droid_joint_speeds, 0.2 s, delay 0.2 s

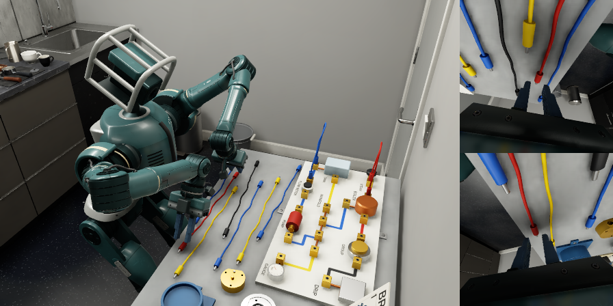R joints 127 41 -120 131 -75 102 -7, 316 -253 43, -3 -52 -85, 100 -6 0, 24. L joints 127 12 -117 115 -64 94 -5, 338 121 40, 3 53 -85, -100 5 0, 24. Torso joints 278. Base. Camera 749 -945 844, -32 78 -54, 93 37 -2

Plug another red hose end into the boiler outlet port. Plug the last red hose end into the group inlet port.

[-0.11, -0.07, -0.04, -0.03, -0.06, -0.04, 0.04, 0.78, -0.07, -0.03, -0.05, 0.00, -0.07, -0.06, 0.04, 0.78, 0.000, 0.000, 0.000, 0.00]
